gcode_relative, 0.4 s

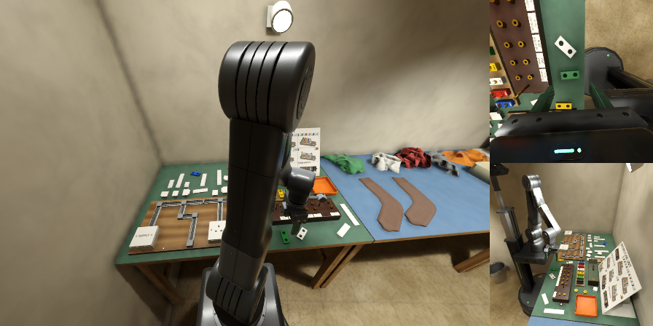R 276 -213 121, -1 -1 -100, -100 -5 1, 69. Base. Camera -83 -7 704, 79 -6 -61, -7 -100 0

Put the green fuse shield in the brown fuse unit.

G91 G1 X2.9 Y3.5 Z-33.3 A0.1 B-0.1 C-0.7 S68.7
